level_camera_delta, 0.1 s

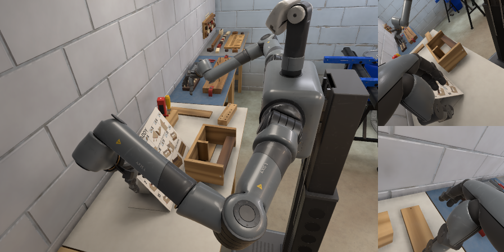R -65 696 1425, -29 96 -1, -37 -10 93, 93, tips 17 -8 123, 29 101 125, 6 101 124, -17 101 122. L -188 550 525, 0 100 1, -45 1 -89, 40, tips 17 -19 123, 26 -75 125, 6 -75 125, -15 -75 121. Base. Camera 892, -5 57 82, 100 8 0

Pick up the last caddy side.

R507522503498517495499t500500500i500500500m500500500r500500500 L500500500500500500501t500500500i500500500m500500500r500500500 B500500500
